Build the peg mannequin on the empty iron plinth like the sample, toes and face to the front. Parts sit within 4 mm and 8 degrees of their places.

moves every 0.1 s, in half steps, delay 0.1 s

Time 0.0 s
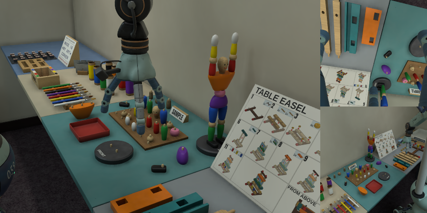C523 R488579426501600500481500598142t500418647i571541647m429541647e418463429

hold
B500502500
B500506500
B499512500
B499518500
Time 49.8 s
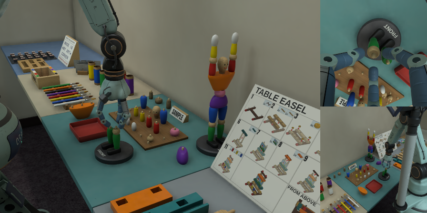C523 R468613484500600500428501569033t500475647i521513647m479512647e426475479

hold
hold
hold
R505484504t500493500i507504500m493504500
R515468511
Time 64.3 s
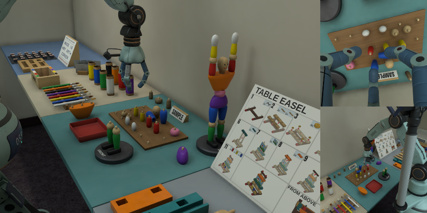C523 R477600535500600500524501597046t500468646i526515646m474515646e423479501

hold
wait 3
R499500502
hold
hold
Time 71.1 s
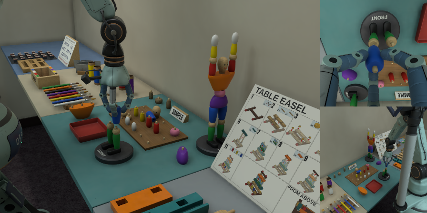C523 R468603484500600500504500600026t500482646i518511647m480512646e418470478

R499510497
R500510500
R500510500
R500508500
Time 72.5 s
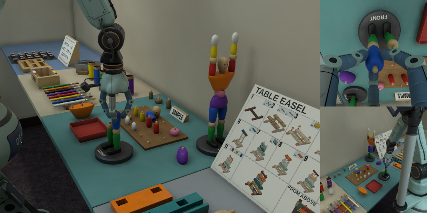C523 R468608484501600503504497600026t500482646i518511647m479512646e421472478

Rt500496500i504502500m496502500
Rt500491500i506503500m494503500
Rt500492500
Rt500495500m500501500
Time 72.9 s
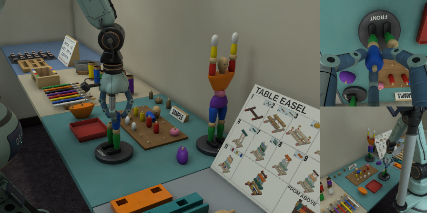C523 R468608484501600503504497600034t500477647i521513647m476514646e421472478

Rm502499500
R500498500
R500494500
R500484500
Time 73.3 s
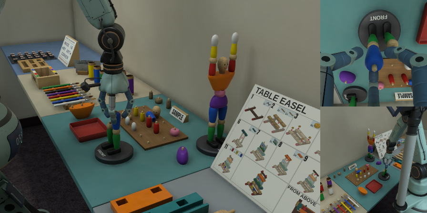C523 R468608484501600503504497600041t500472647i524514647m475514647e421472478

R500470500
R500464500
R500464500
R500474500
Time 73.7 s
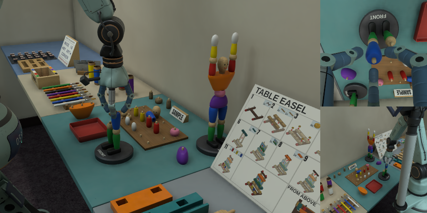C523 R468602484501600503504497600040t500472647i525515647m476514647e417469477

hold
R500498500
hold
hold
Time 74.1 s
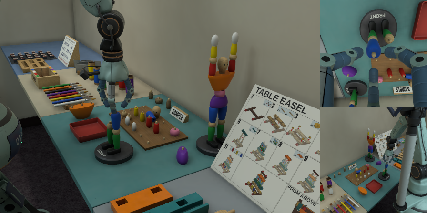C523 R468599484501600503504497600040t500472647i525515647m476514647e414467477

R504482508t500499500i501500500m499501500
R510464522497500501500
R523464555495506503500
R537476589493514502500
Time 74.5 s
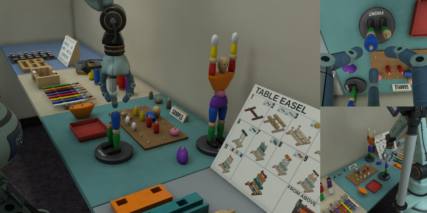C523 R469594487501600502504498600042t500471647i525514647m475514647e412466477

R546504609496522501500
R549528618500530500500
R548546615502534501500
R548556614501536498500
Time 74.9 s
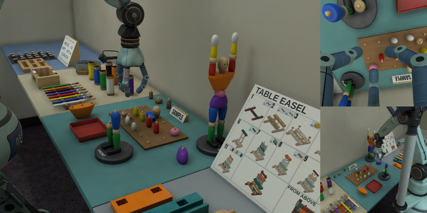C523 R479596511499600499522501597042t500471647i525515647m475515647e419472487

R547564611501536498500
R545568610503534499500
R543572605503532499500
R542576599501528498500
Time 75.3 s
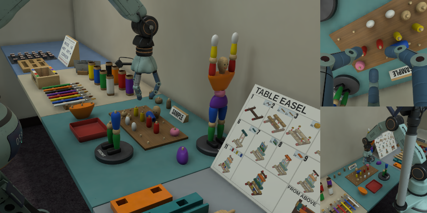C523 R489610535499600499547501589042t500471647i525515647m475515647e432487501

R534576580501520498500
R523572555503512499500
R514556529
R506538508503502499500
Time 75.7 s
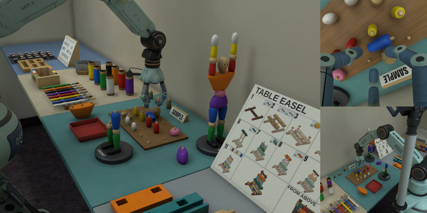C523 R496625550499600499558501582042t500471647i525515647m475515647e440505513

R502518501
R501506498
hold
hold
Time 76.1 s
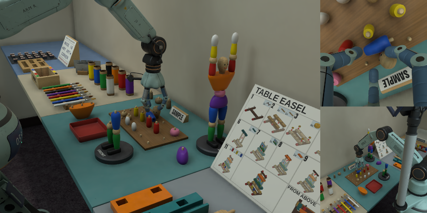C523 R496629551499600500558500581042t500471647i525515647m475515647e441509514

R500500500i502501499
Ri504502501
hold
Ri504502501
Ri504502501
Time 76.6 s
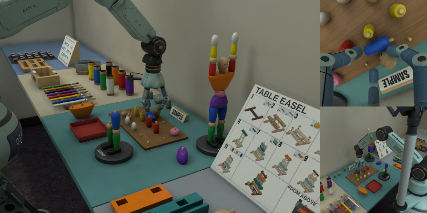C523 R496629551500600500558500581045t500471647i529516648m475515647e441509514

Ri503502501
Ri503502501
Ri503502500
hold
hold
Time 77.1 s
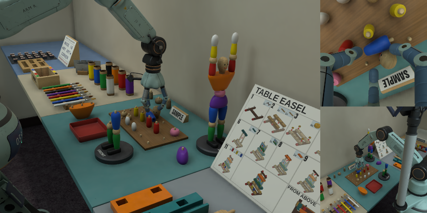C523 R496629551500600500558500581048t500471647i533519649m475515647e441509514

Ri502502500
Ri503502500
R500502500
R499508502500502500500i503501500
R499516504500504500500i503501500
R499526502500504500500i503501500
